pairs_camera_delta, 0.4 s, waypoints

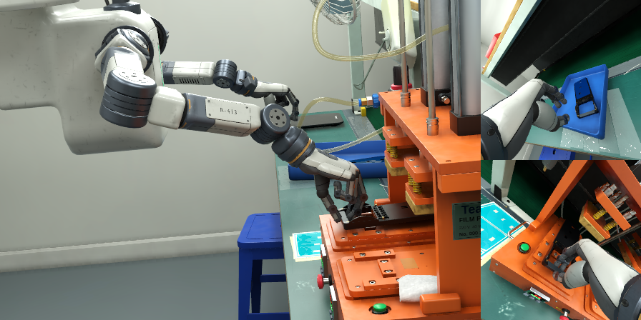R 190 99 1474, 19 96 22, 98 -20 -1, 7, tips 16 35 125, 24 57 125, 7 57 125, -10 43 56, -22 41 51. L 130 -113 2206, 40 85 35, -84 49 -24, 20, tips 15 -29 125, 24 -65 126, 6 -64 125, -10 -40 66, -21 -39 60. Camera 630, -10 -96 -25

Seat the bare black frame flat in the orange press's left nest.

R: position x=-1 y=-6 z=-2 rotation rx=+1.5 ry=+0.4 rz=-2.2 grip=-7 thumb thumb_x=+2 thumb_y=+20 thumb_z=-8 index index_x=-2 index_y=-9 index_z=-3 middle middle_x=-1 middle_y=-11 middle_z=-6 ring ring_x=+0 ring_y=-1 ring_z=+0 little little_x=+0 little_y=+0 little_z=+0 | L: position x=+0 y=+0 z=+0 rotation rx=+0.5 ry=+0.5 rz=+0.3 grip=+1 thumb thumb_x=+0 thumb_y=+0 thumb_z=+0 index index_x=+0 index_y=+0 index_z=+0 middle middle_x=+0 middle_y=+0 middle_z=+0 ring ring_x=+0 ring_y=+0 ring_z=-1 little little_x=+0 little_y=+0 little_z=+0
